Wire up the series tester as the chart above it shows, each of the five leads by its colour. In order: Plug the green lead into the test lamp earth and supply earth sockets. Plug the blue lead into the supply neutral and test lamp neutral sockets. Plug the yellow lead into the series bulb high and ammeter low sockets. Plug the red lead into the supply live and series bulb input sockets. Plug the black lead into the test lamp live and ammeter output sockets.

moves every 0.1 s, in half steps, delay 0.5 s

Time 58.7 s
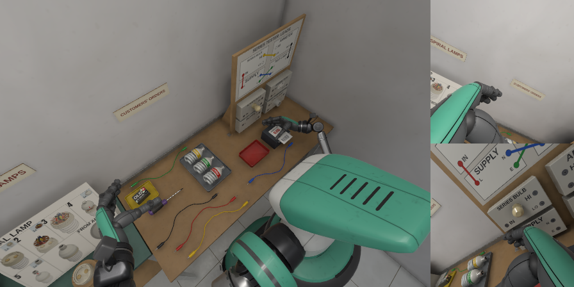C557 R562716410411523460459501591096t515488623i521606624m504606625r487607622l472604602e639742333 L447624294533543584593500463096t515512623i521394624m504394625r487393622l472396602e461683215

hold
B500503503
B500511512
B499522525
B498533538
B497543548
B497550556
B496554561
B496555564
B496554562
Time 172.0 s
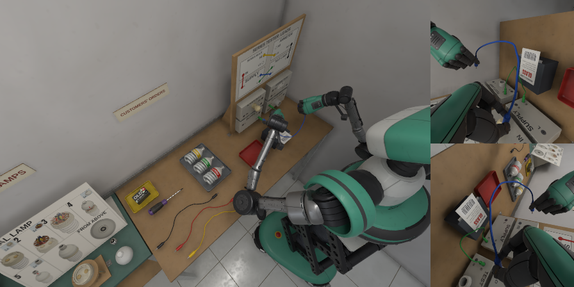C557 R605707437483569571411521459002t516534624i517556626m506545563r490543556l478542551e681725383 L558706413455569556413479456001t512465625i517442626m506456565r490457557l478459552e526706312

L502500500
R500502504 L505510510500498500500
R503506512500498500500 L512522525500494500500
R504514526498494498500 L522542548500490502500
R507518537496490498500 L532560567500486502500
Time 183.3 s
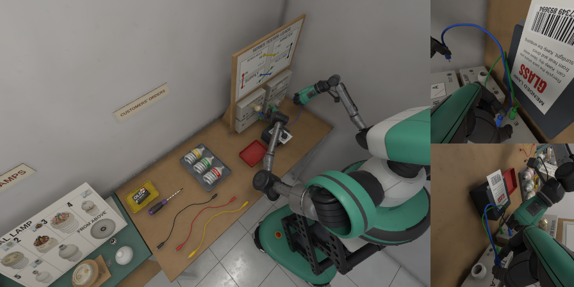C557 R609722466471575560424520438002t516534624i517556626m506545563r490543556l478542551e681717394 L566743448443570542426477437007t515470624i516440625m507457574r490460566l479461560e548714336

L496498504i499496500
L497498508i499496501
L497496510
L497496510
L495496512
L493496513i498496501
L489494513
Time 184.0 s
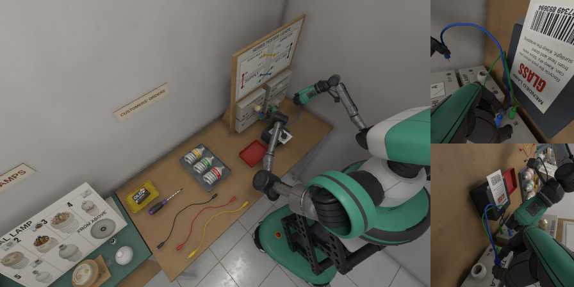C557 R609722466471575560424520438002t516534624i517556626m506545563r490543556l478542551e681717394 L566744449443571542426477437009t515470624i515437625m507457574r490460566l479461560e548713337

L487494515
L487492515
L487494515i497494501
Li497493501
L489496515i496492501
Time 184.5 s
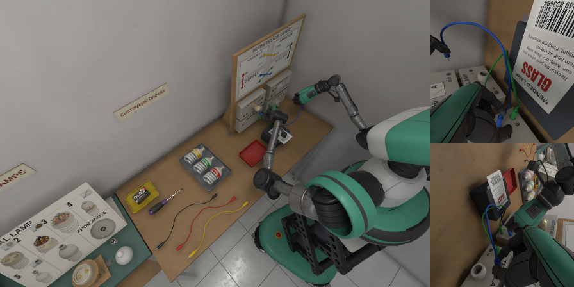C557 R609722466471575560424520438002t516534624i517556626m506545563r490543556l478542551e681717394 L566743450443571542425477438008t515471624i516438625m507457574r490460566l479461560e549713338

L487498513
L485498509i496491501
L483494508i496490501
L481492508i496490501
L485492511i496490501
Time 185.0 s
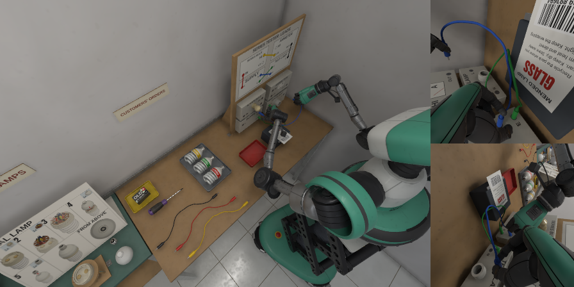C557 R609722466471575560424520438002t516534624i517556626m506545563r490543556l478542551e681717394 L566743451444571542425477438008t515471624i516439625m507457574r490460566l479461560e549712339

Li496491502
hold
hold
L487494513
hold
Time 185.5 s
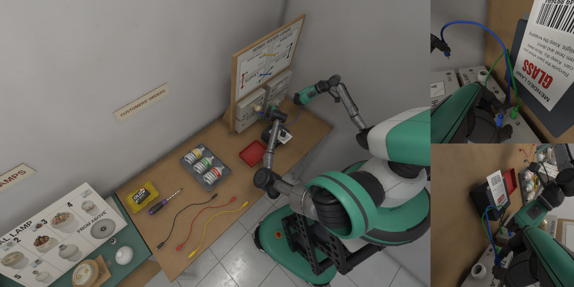C557 R609722466471575560424520438002t516534624i517556626m506545563r490543556l478542551e681717394 L565743450444571542425477438009t515471624i515436625m507457574r490460566l479461560e549712338

hold
L485496513
hold
L483498512
Li495492501
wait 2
L492496503t500503500i495488500
L501496492
L511492485i496488500
L520484480
L531468461502496500500
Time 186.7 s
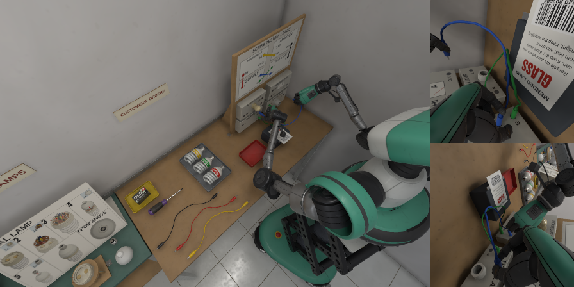C557 R609722466471575560424520438002t516534624i517556626m506545563r490543556l478542551e681717394 L565743450444571542425477438010t515471624i515436626m507457574r490460566l479461560e549712338

L529452439504492500500i499503499
L499434422506486497500i501508499
R496500496 L464422413510480495500i501508499
R481508494504498498500 L440416411509476493500i501505500
R461520490508494497500 L437416409509474493500
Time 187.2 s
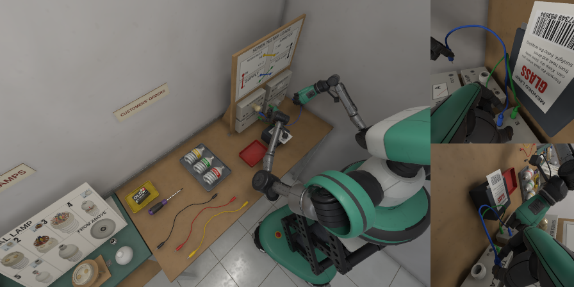C557 R609723467471575560424520438002t516534624i517556626m506545563r490543556l478542551e681717394 L568740445443570542426477437019t515473624i513423626m507457574r490460566l479461560e548714335

R432536482514490495500 L438416411509474493500i500502500
R409550476518488494500 L442420415510476495500i500501500
R399558475520488494500e465504491 L452434432506480495500
R406562483518490494500e472498499 L466454453504486498500e486496477
R432564502512492497500e478492506 L482476478
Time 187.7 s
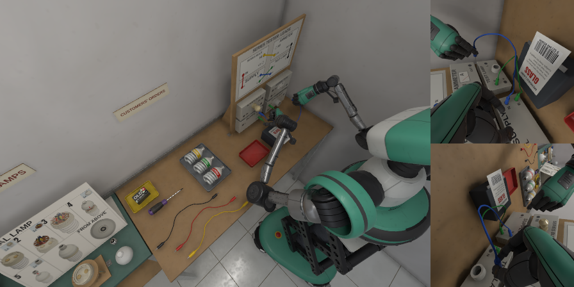C557 R605724465471574561425523437002t516534624i517556626m506545563r490543556l478542551e680717394 L561722424439570538436485424015t515474624i515431625m507457574r490460566l479461560e539716321

R460564520506496499500e489486515 L495492492
R487562533e495484514
R501556536
R506546526t500514495
R508542517
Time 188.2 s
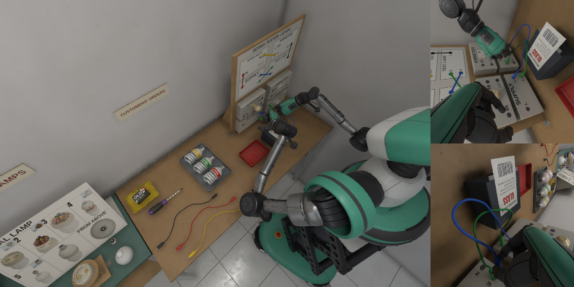C557 R584738462469566568432535435002t516534624i517556626m506545563r490543556l478542551e672717393 L550708410437570533447492415014t515474624i515432625m507457574r490460566l479461560e533714312

R505536516
hold
hold
hold
hold
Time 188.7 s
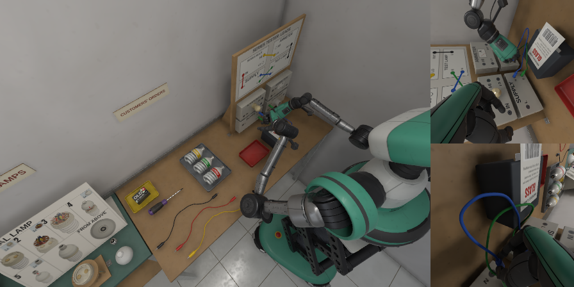C557 R583748466468564569432536436000t508537622i517557626m506545563r490543556l478542551e671715394 L551707408436570533447492415014t515474624i515432625m507457574r490460566l479461560e533714312

hold
hold
R500502504500502502500t506514496i502482493
R501502506500508504500t506517495i502480492
R503504508503514506500t507517494i502479491
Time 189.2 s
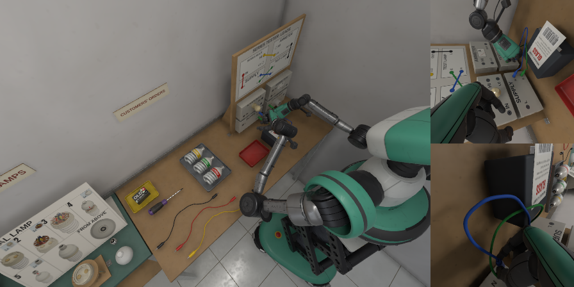C557 R583751468468565569433536435000t510536623i517557626m506545563r490543556l478542551e671715394 L550708409436570533448492415014t515474624i515432625m507457574r490460566l479461560e533714313

R503504510503518508500t507518494
R503506508503516508500
R501504506501512506500
R500502504500506504500
hold
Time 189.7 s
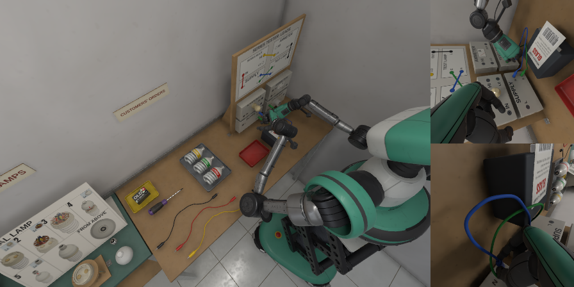C557 R583752469470564571429534439000t509536623i517556626m506545563r490543556l478542551e671716394 L550708409436570533447492415014t515474624i515432625m507457574r490460566l479461560e533714313

hold
R500500502
hold
Rt510511497i496484493
Rt510509498i495486494
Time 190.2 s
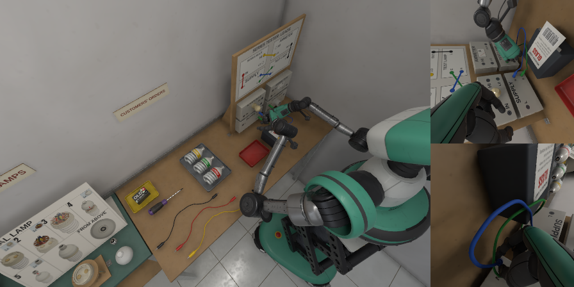C557 R583752470474562574422532446000t507541621i524554626m506545563r490543556l478542551e672718392 L550708409436570533447491415014t515474624i515432625m507457574r490460566l479461560e533714313

Rt510508499i495487495
Rt510508499
hold
Ri501485495
hold
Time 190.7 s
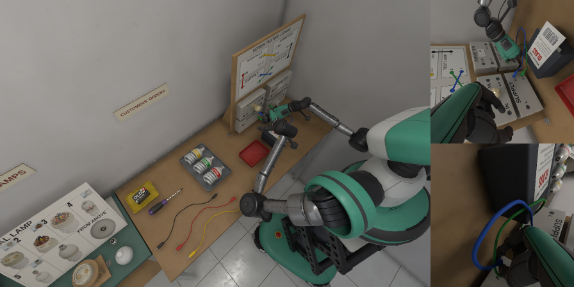C557 R583752470474562574422532446000t506540622i522555626m506545563r490543556l478542551e672718392 L550708409436570533447491415014t515474624i515432625m507457574r490460566l479461560e533714313

Rt509511497
hold
hold
R503502506500504502500
R503502508501506506500i501486495e506500501
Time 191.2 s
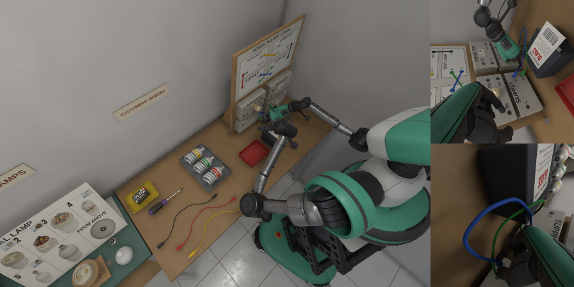C557 R583752470474562574422532446000t508536624i517556626m506545563r490543556l478542551e672718392 L550708409436570533448492415014t515474624i515432625m507457574r490460566l479461560e533714313

Re508500503
R503502506
hold
hold
hold
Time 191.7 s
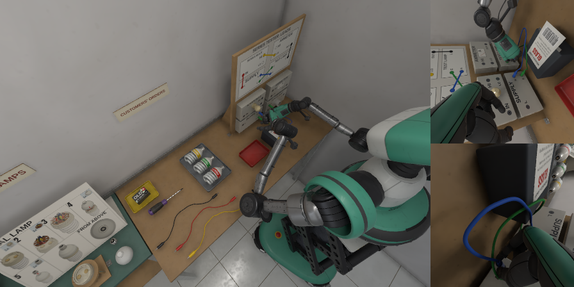C557 R583752471474561575421531447000t508536624i517556626m506545563r490543556l478542551e672718391 L550708409436570533447492415014t515474624i515432625m507457574r490460566l479461560e533714313

hold
R500502504t508513497i502484495
R498504504
R497504506i503484494
R497504506t508514496i503483494
R496504504
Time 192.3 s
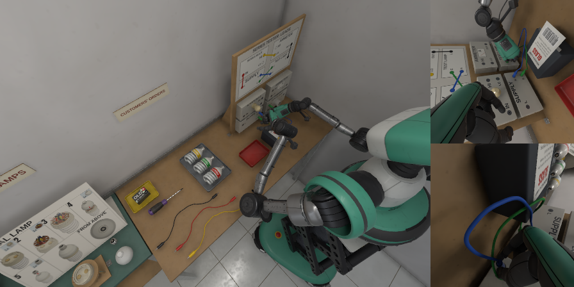C557 R583752471474561575420530448000t508536624i516556626m506545563r490543556l478542551e673718392 L550708409436570533447492415014t515474624i515432625m507457574r490460566l479461560e533714313

R496504504
hold
hold
hold
R496504504t508517495i503482493
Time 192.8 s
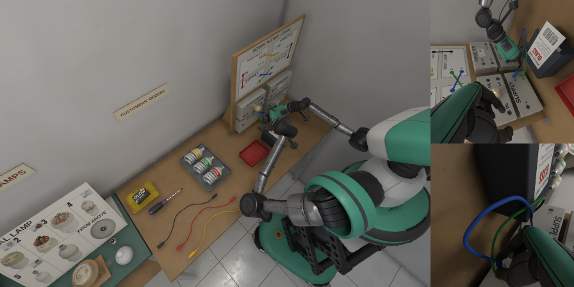C557 R582752471474561575420530448000t508536624i516556627m506545563r490543556l478542551e672718392 L550708409436570533447492415014t515474624i515432625m507457574r490460566l479461560e533714313

Ri503481493e501494508
R494506505
R495506507t507518495e503488514
R493506507 L498500502
R493506509
hold
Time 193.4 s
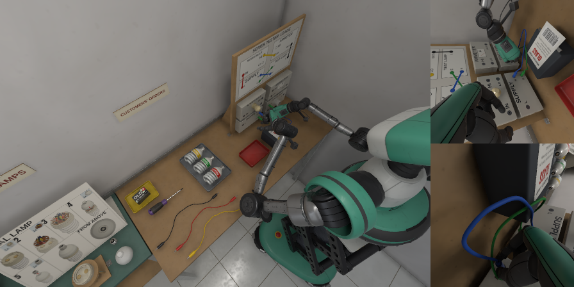C557 R581752471474561575420530448000t509535624i518555627m506545563r490543556l478542551e672717392 L550708409436570533447492415014t515474624i515432625m507457574r490460566l479461560e533714313

R495504509
R495504509
hold
hold
hold
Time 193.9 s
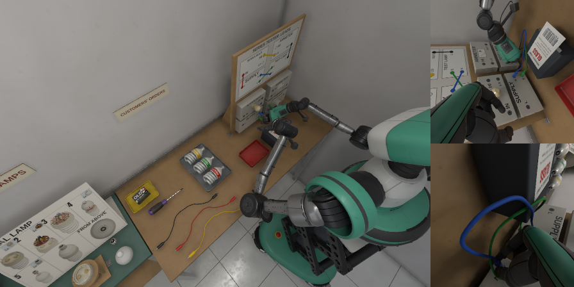C557 R581753471475561575420530448000t510535625i519555627m506545563r490543556l478542551e672716394 L550708409436570533447492415014t515474624i515432625m507457574r490460566l479461560e533714313

hold
Rt506516495i501483493m500500501r500500501
R498504504t505507497i499492496m500499505r500499502l501499503
R500502502t504497499i497504498m500498508r500499505l501497505
Rt504494500i497509499m500500506r500498505l500498504
Rt505493500i498509499m500500506
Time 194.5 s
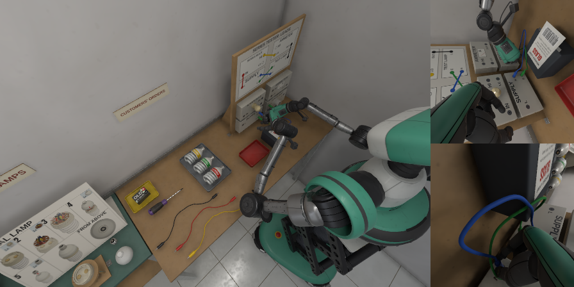C557 R580752472474561575420530448000t510535625i519555627m506545563r490543556l478542551e672716394 L550708409436570533448492415014t515474624i515432625m507457574r490460566l479461560e533714313

R502500502i498507500m500500502r500500502l500500502
Rt504494501i498502500m500500502r500500502
R504498504t504494501m500500502r500500502l501500502
R504496504r500500502l501500502
R504492502t503495501i500499500r500500502
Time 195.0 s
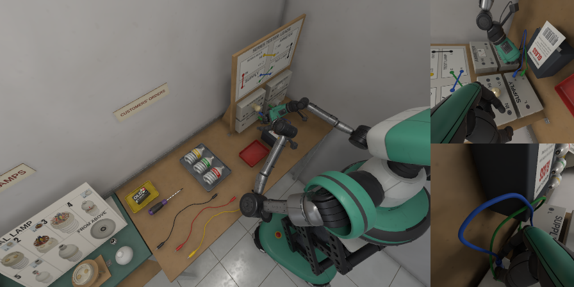C557 R580752472474561575420530448005t512533624i517561625m506544571r490541561l478539556e672716394 L550708409436570532448492415014t515474624i515432625m507457574r490460566l479461560e533714313

R506490499l500500501
R508488497t501496501r500499501l500500501
Rr500499501
R504496500t499497501
hold
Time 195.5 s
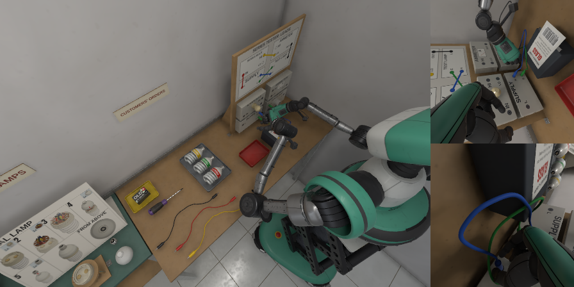C557 R580751471474561575420530448010t516529624i515565625m507543574r490541564l479539559e672716394 L550708409436570533448492415014t515474624i515432625m507457574r490460566l479461560e533714313

Rt498498501
hold
R504496498t499501500i500499500
R507490493t499502499
R511484489t499502499
R513480485496496496500
